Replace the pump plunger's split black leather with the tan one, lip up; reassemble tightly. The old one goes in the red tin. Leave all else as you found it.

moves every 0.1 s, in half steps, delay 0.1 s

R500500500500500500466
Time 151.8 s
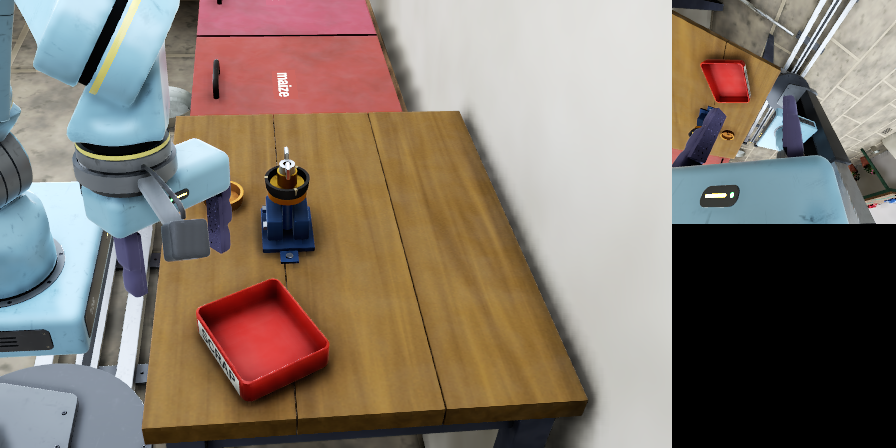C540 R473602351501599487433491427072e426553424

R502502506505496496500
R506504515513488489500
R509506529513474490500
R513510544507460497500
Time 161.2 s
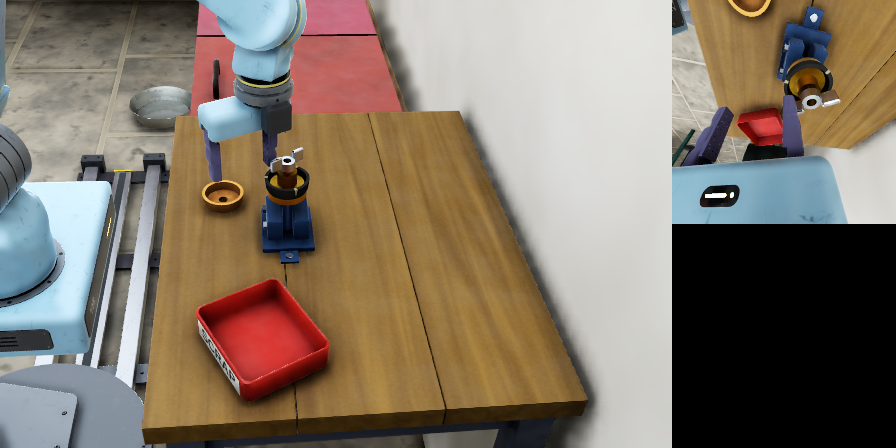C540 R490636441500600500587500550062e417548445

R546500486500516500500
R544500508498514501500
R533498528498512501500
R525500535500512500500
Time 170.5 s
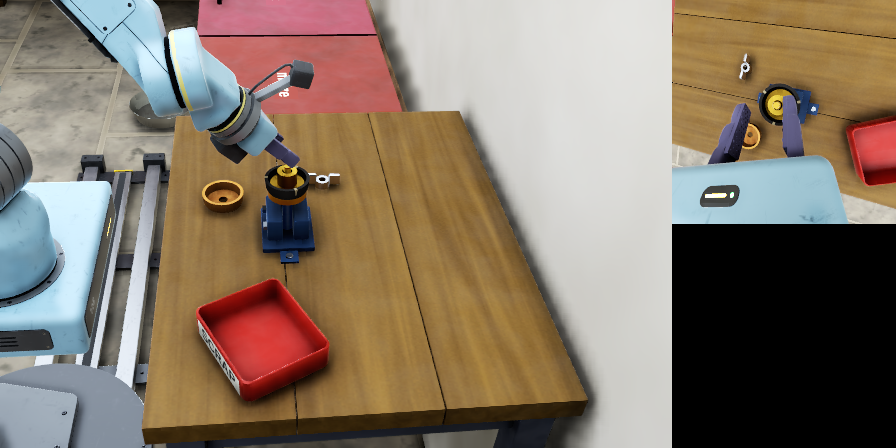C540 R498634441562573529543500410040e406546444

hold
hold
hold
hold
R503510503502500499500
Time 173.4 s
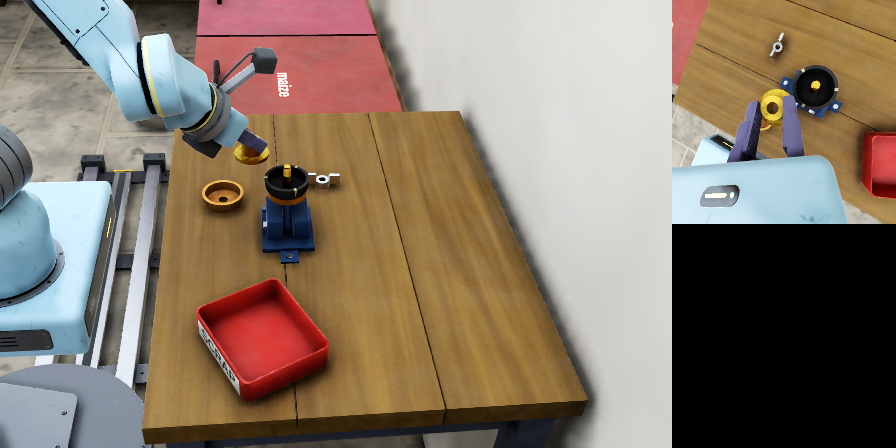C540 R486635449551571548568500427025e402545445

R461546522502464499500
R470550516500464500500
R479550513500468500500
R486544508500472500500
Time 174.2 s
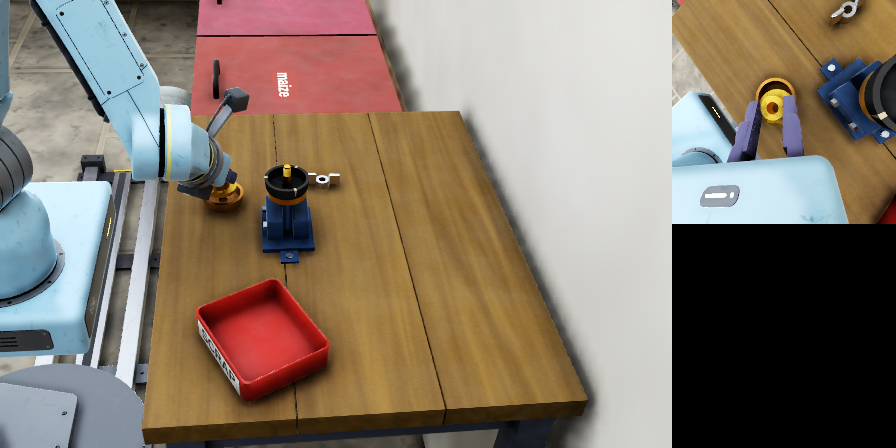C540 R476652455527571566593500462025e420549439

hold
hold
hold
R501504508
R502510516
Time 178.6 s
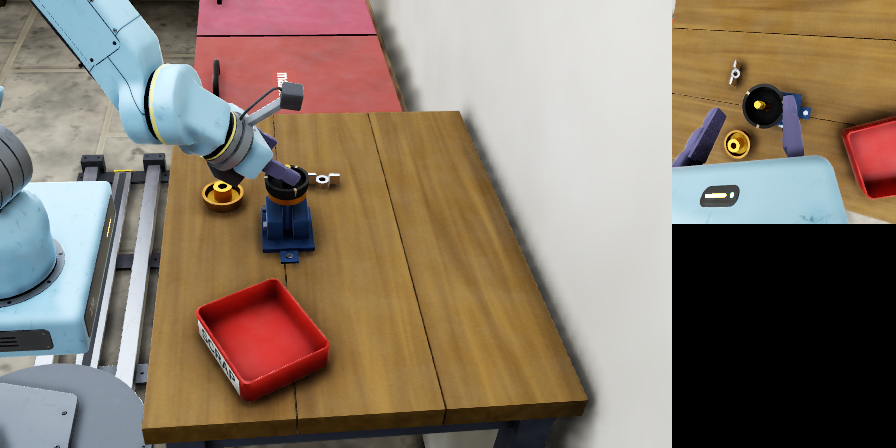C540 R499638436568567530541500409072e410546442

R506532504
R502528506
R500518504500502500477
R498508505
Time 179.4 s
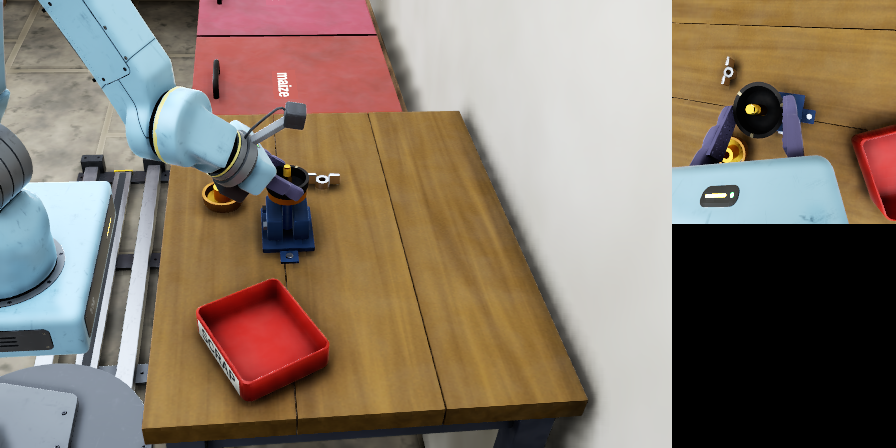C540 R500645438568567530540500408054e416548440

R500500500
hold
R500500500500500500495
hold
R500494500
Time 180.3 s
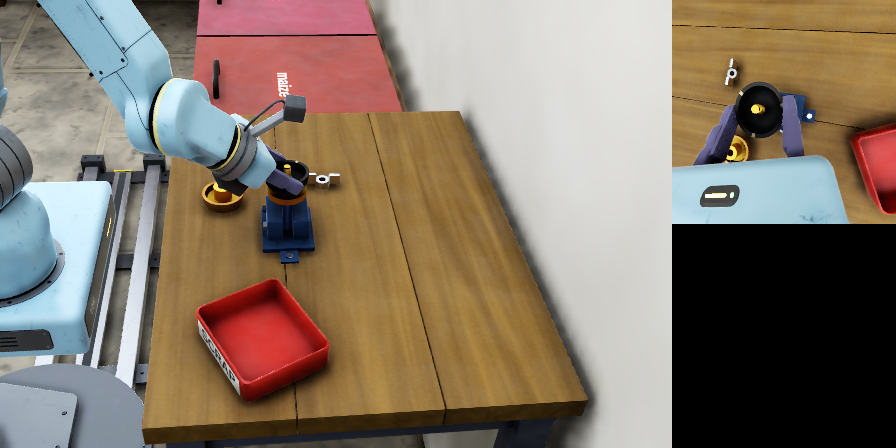C540 R500641438568567530540500408052e413547441

R500448494
R498462479500498500500
R496480458
R497504437500498500500
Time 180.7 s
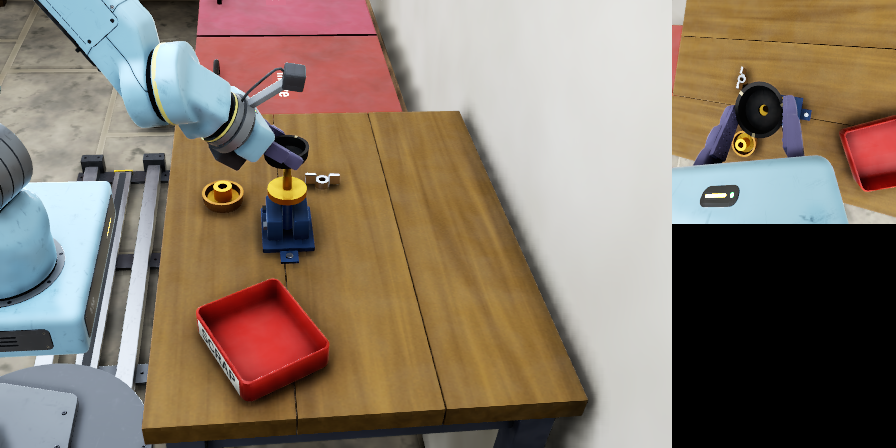C540 R500631436568567530540500408052e406546443

R493524421500496500500
R493536412
R491540407500498500500
R492540409500498500500
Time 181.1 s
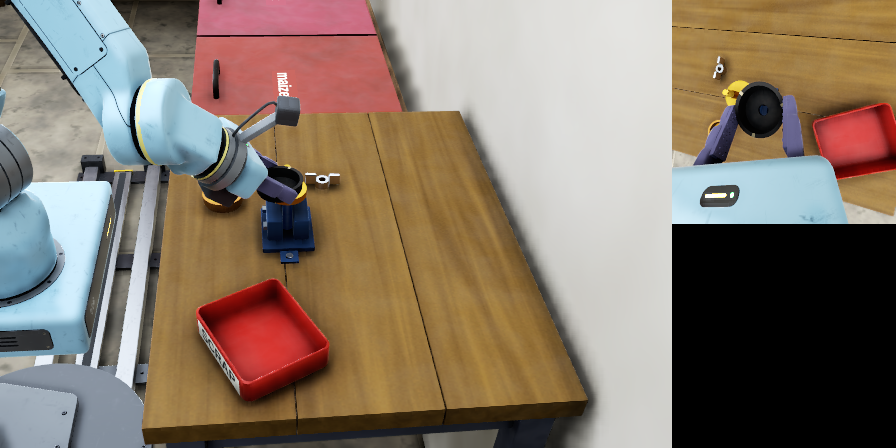C540 R498635420567567532542500409052e412547437

R490542405500496500500
R491542407
R492540409500498500500
R494536419499498498500
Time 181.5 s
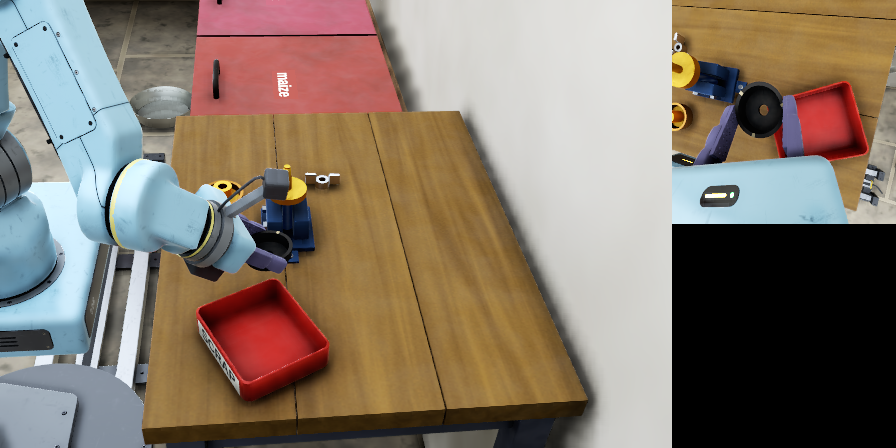C540 R496644400567567533545500410052e424552426

R494532429499498498500
R495522450
R496512469
R499504487
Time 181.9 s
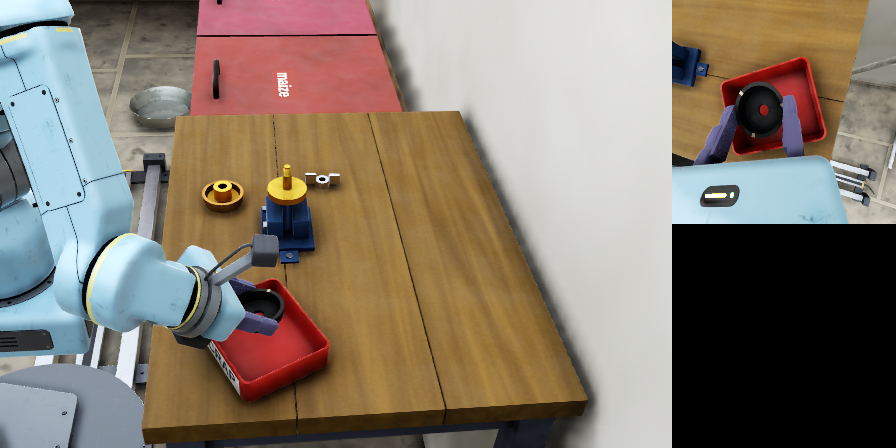C540 R495651385566566534546500411052e430558415

R500502496
hold
hold
hold
R500508500501498502500
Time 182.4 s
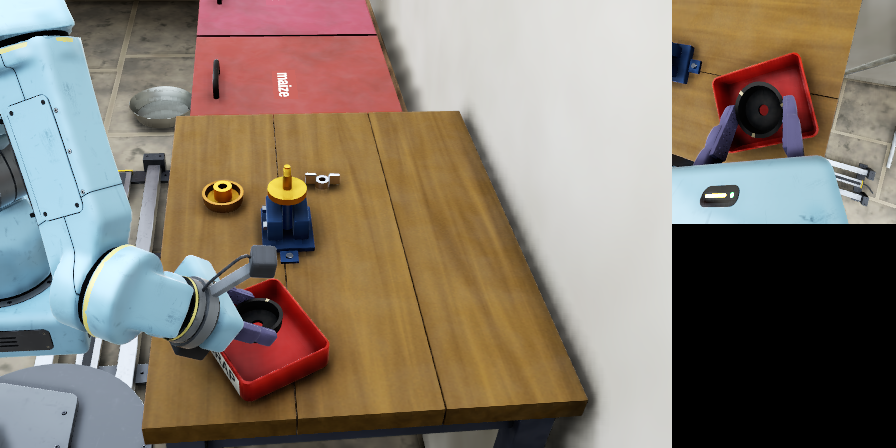C540 R495651383567567534546499411052e431558414

R499518498e504508483
R499530496
R497538497
R500540500
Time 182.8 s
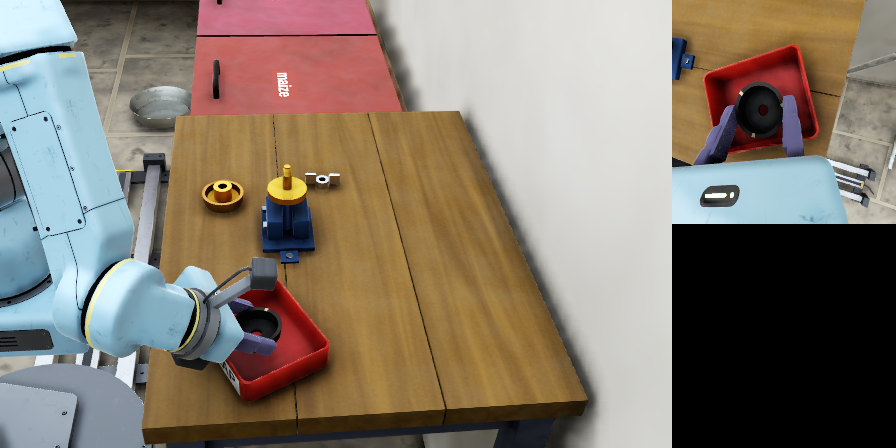C540 R494656382566567535547500412052e432560411

R500534500
R500522500
R500510500500502500513
R501504497
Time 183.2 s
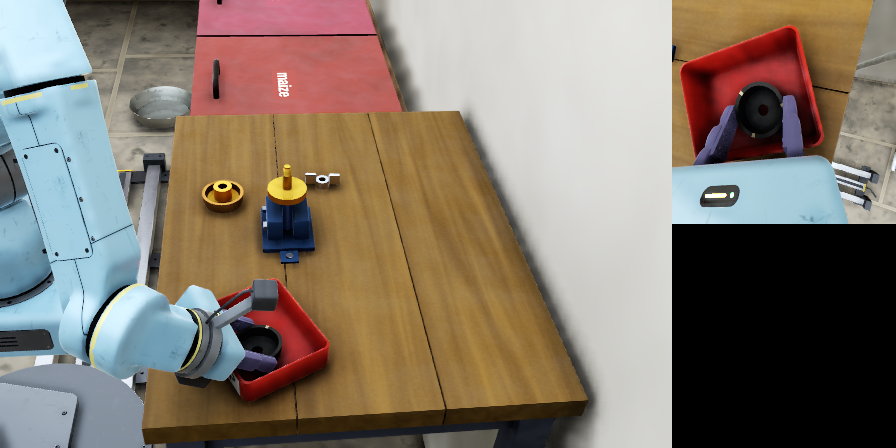C540 R494662382566567535547500412052e435563407

R502502493
R502500495
hold
hold
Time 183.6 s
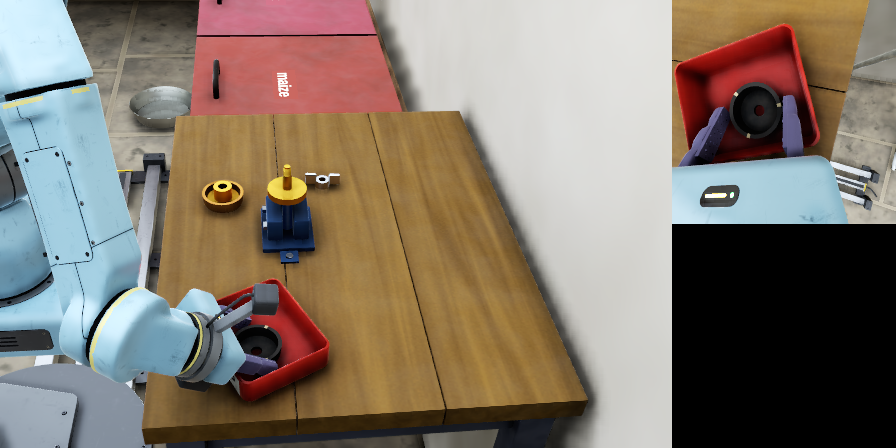C540 R495662382566567534546500411065e436563407

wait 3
R500494500
R500484500
R500468500
R500458504502498499500
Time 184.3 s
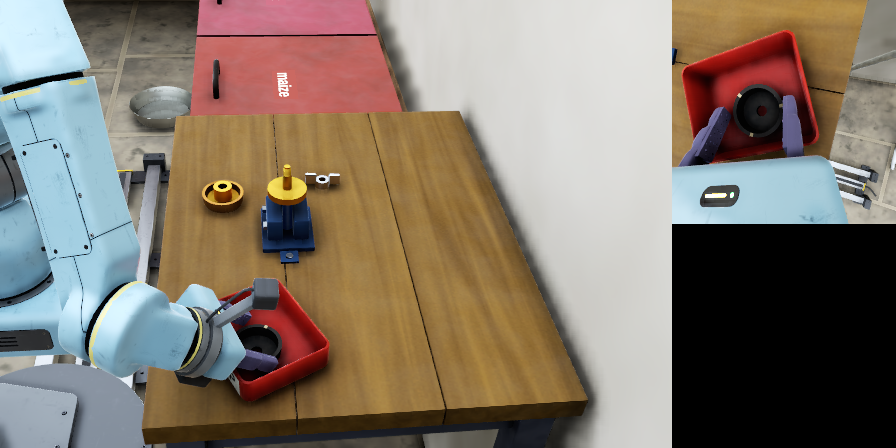C540 R495660382566567534546500411065e435563408

R495456521500494500500
R492464540501490502507
R487476565501482502500
R484490586500478500500
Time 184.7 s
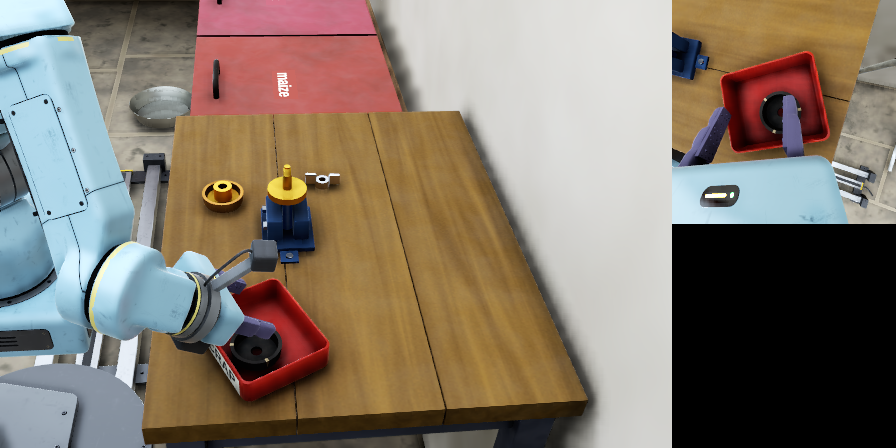C540 R494651388564567538551501414068e430558413

R480498601498474501500
R478500608498472501500
R477502610500472500500
R477502610501472502500
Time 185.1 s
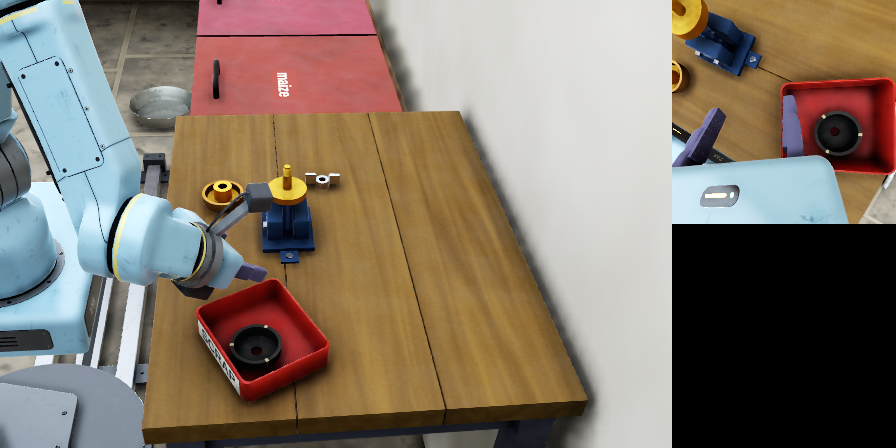C540 R489651410555568549567500425072e426554421

R476502608499472503500
R477502610498470501500
R477504610500470500500
R477508606501472502500
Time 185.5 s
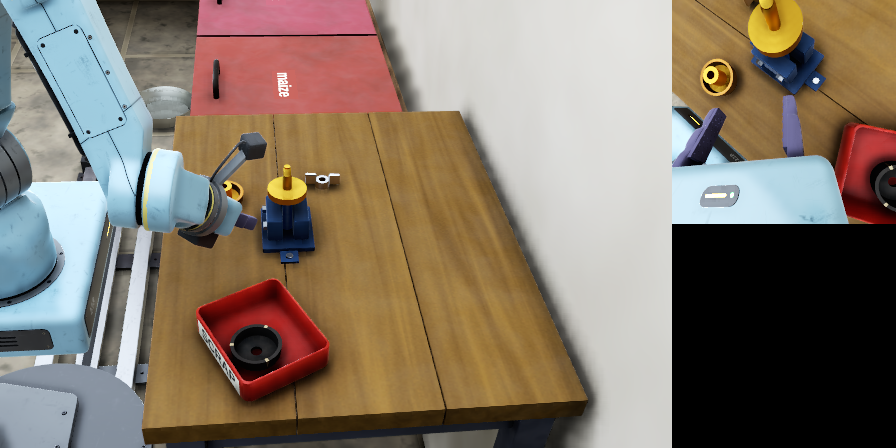C540 R484651434543568559581500441072e423551430

R478512592501476502500
R483514576500480500500
R488514552500484500500
R492512533500490500500
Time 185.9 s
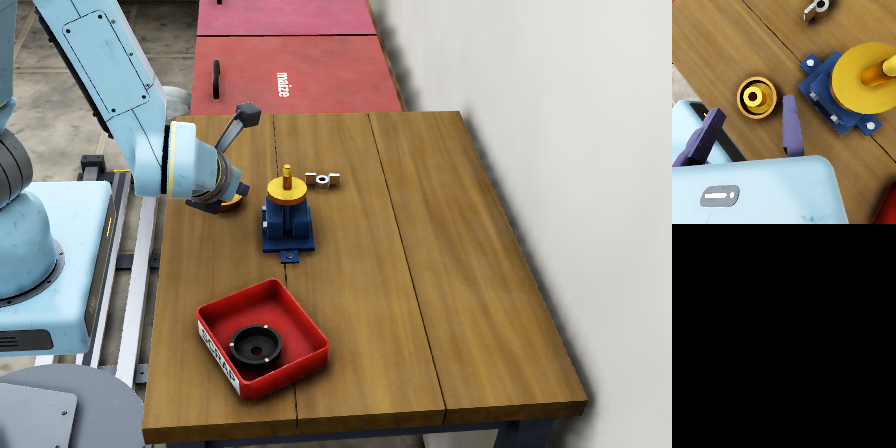C540 R480654452532569565590500456072e423550435

R497508514500496500500
hold
hold
hold
hold
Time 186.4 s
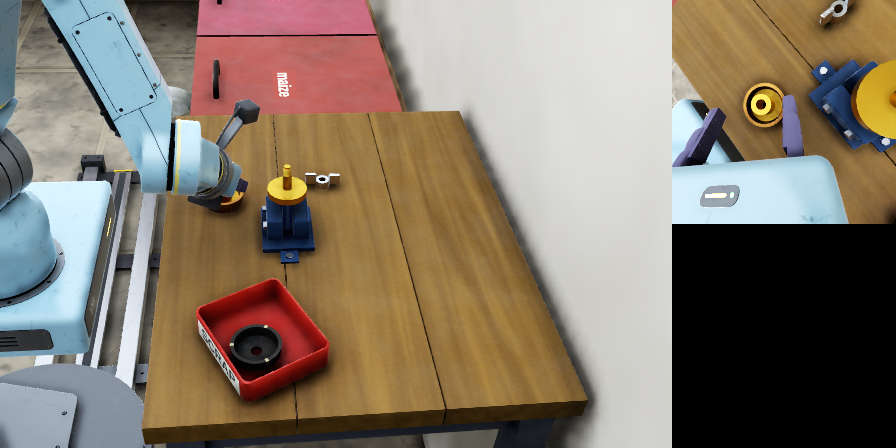C540 R480656455530569566591500459072e425550435

R503510501
R504520505
R505528507
R503532507
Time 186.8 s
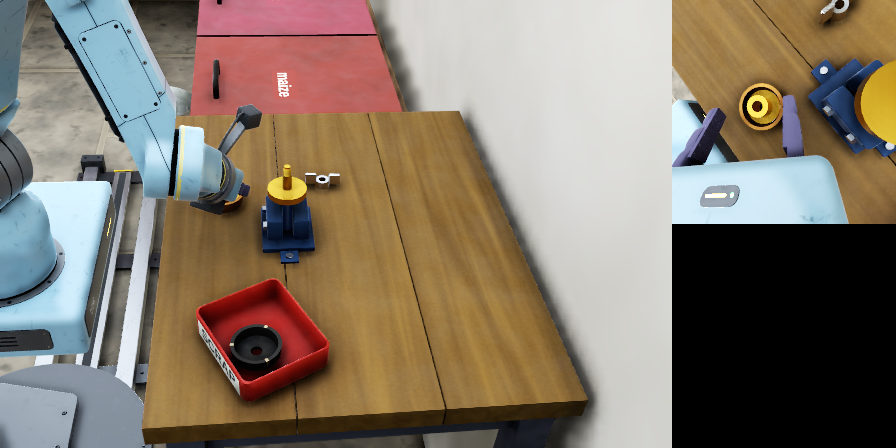C540 R480658456530569566591500459072e427551435

R500528506
R497518503500500500478
R494508502
R494502502
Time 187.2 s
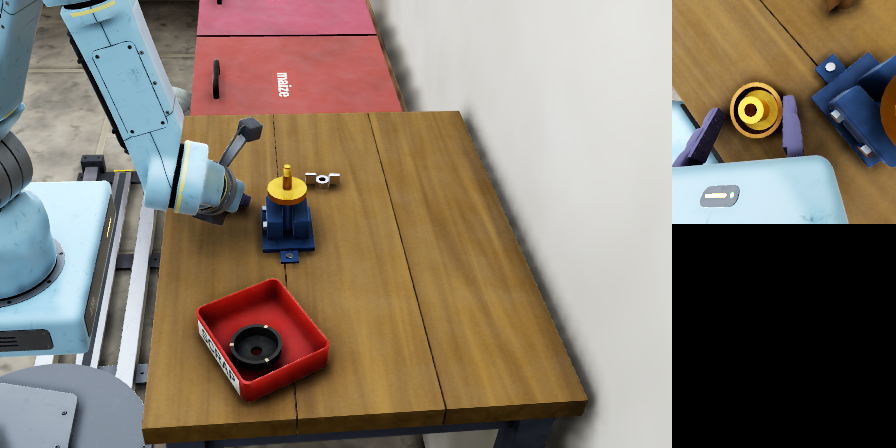C540 R480664457530569566591501459069e433554433

hold
hold
hold
hold
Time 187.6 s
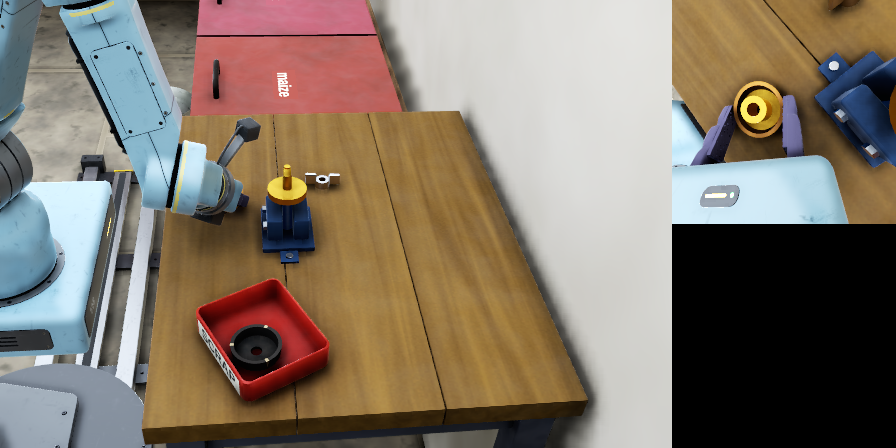C540 R480664457530569566591500459054e433554433

R500494500500500500494
R500484500
R500470500
R502460499500502500500
R505452496500506500500
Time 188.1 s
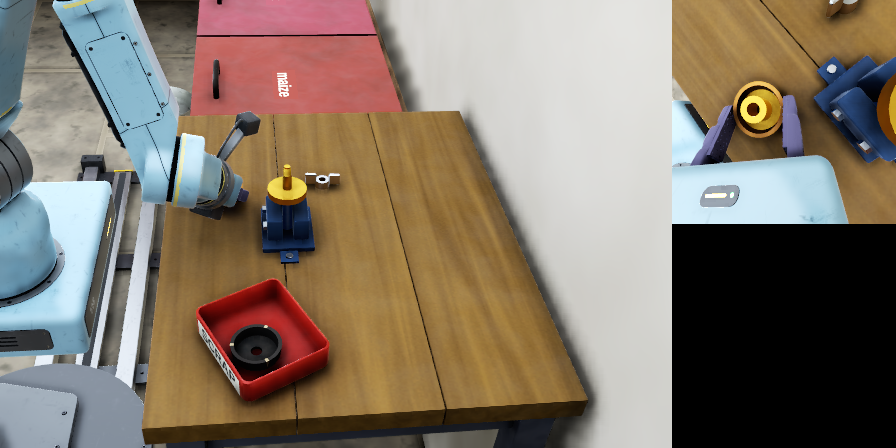C540 R480660457530569566591500459055e429552435

R508450493500514500500
R512456487500522500490
R518462484500528500500
R521466481500534500500
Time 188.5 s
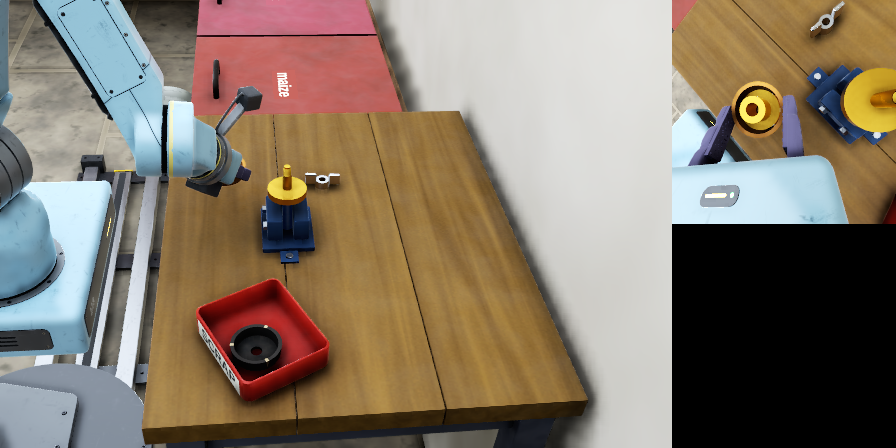C540 R481650456536569563586500450057e418548439

R522466479500536500500
R522466479500536500500
R522468479500536500500
R520468479500536500500
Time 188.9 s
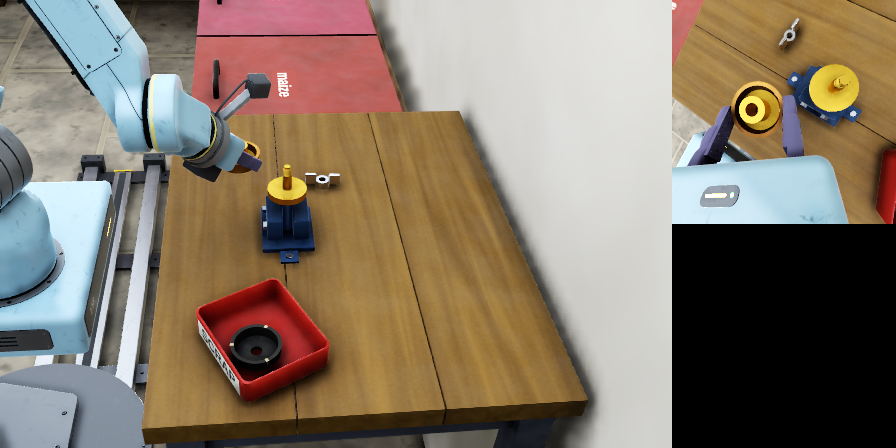C540 R486643451551569551571500429057e409546442

R520468479500536500500
R518470480499532498500
R515474483499528498500
R511482489500520500500
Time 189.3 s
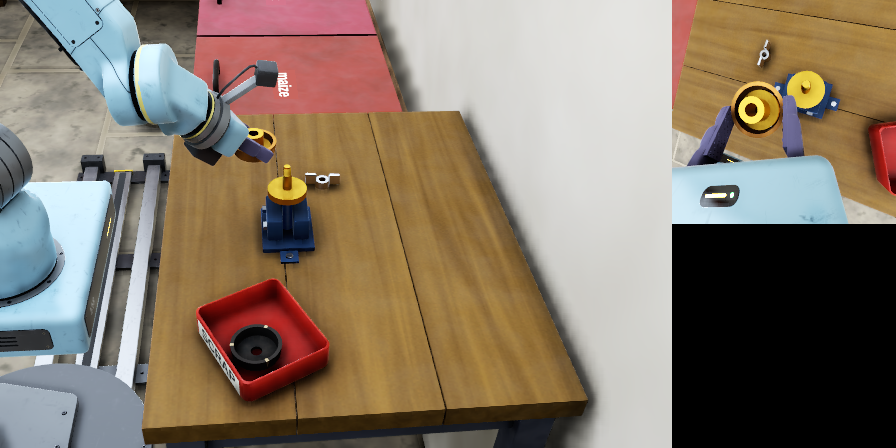C540 R490636447563569536550500413057e401545445

R506490493500510500500
R503494497500504500500
hold
hold
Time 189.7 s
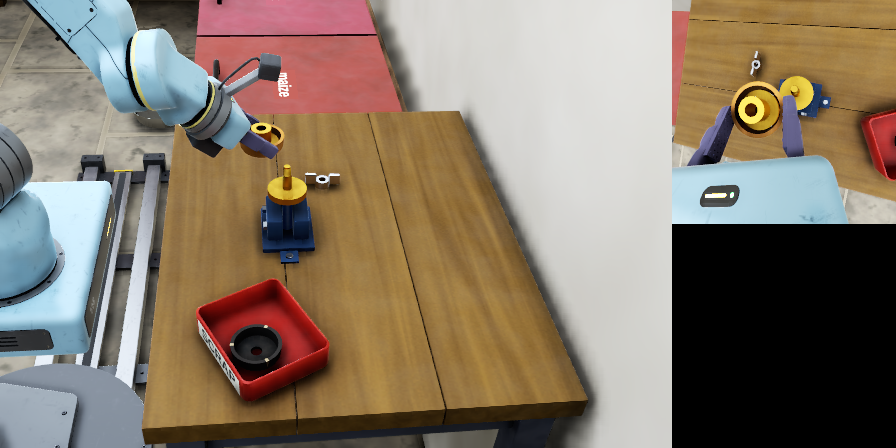C540 R492633445566569530541500409057e398545446

hold
hold
R508502493
R518504484
R529504476
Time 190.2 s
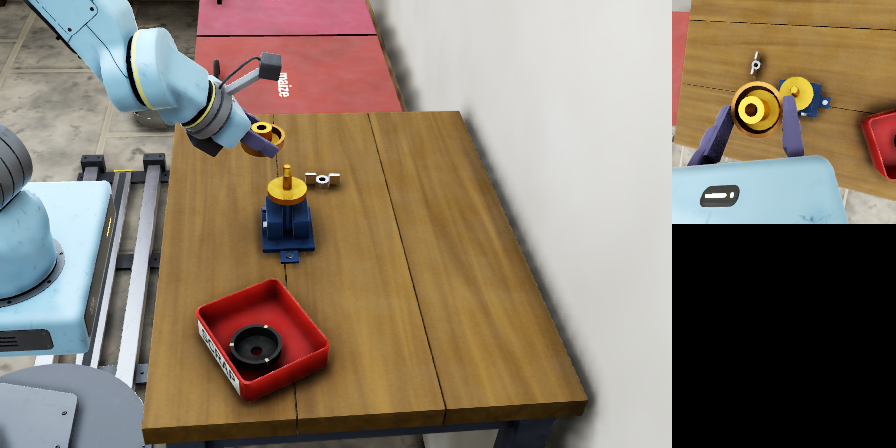C540 R492633445566569530541500409057e399545446

R535504469
R532504472
R522504480
R511506489
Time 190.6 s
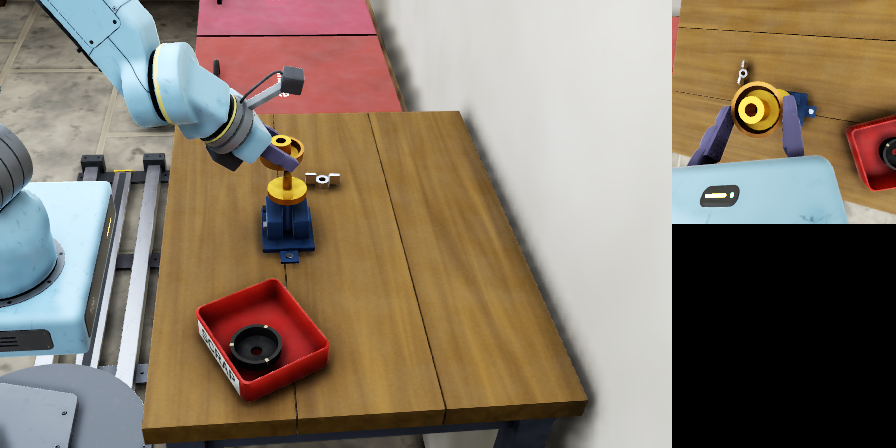C540 R499634439566569530541500409057e407546443

R505510496
R500512500
R498512501
R500508500
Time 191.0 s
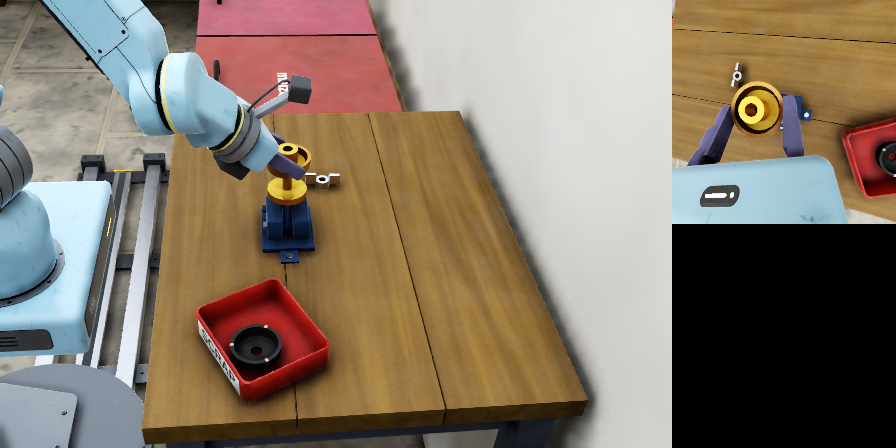C540 R501636437566569530541500409057e410546442

hold
hold
hold
R498504501
R498512501
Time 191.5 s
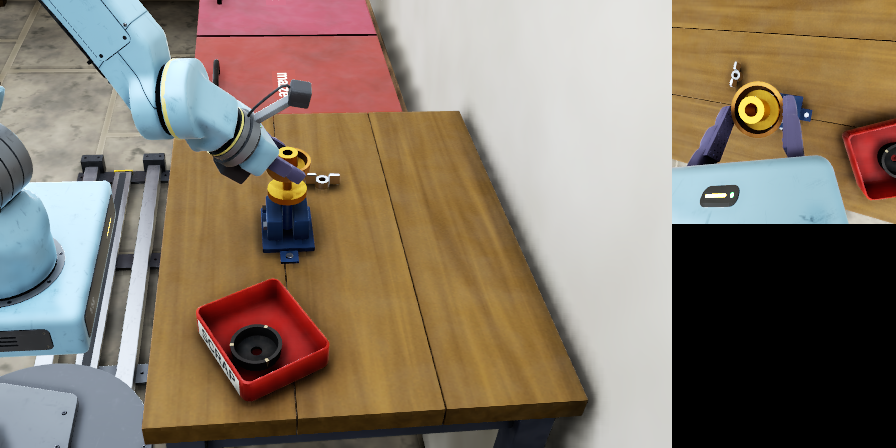C540 R501637437566569530541500409057e411546442

R500520500
R502526499
R500526500
R500522500
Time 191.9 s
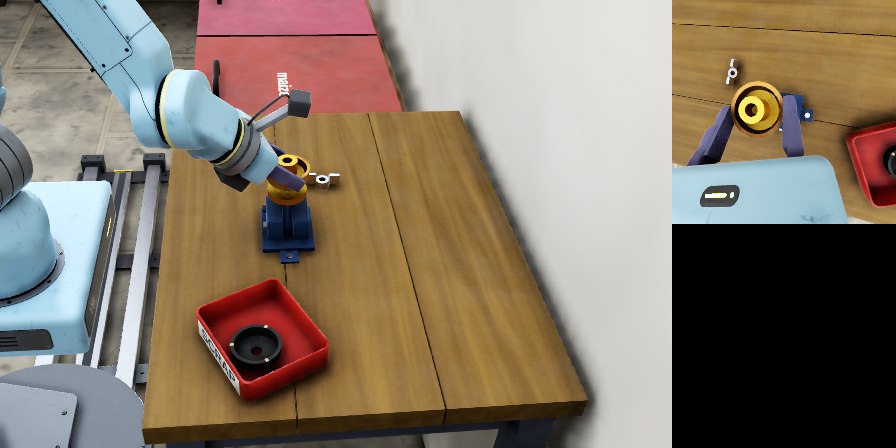C540 R501641438566569530541500409057e414547441

R500514500
R501508497500500500510
R502504495
R504502494
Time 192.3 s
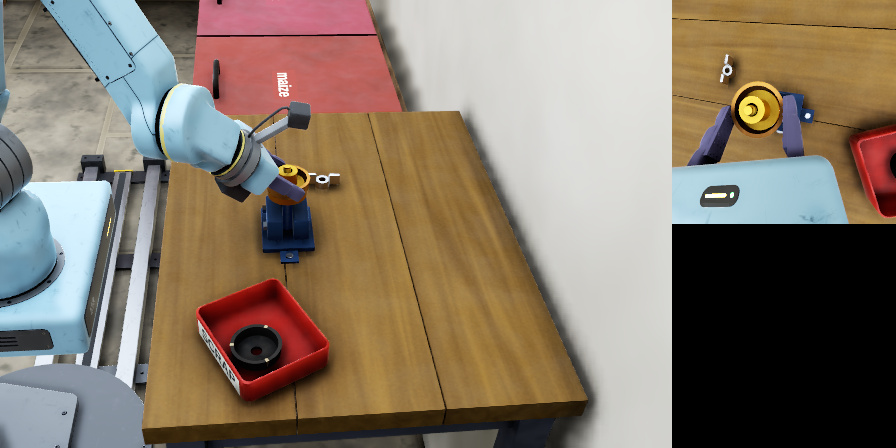C540 R501645437566569530541500409059e417548440

hold
R499500498
hold
hold
hold
